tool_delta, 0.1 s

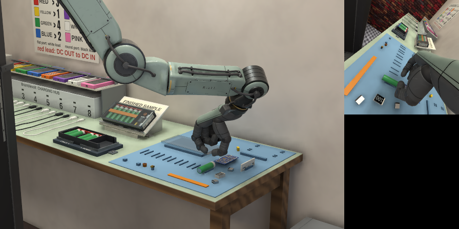R 109 553 1503, -1 100 0, -70 -1 72, 6, tips 22 39 129, 24 74 131, 8 52 89, -13 49 80. Camera 596, 0 28 96, 100 0 0

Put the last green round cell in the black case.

R499499502501500500501t500500501i500499500m500500500r500500499
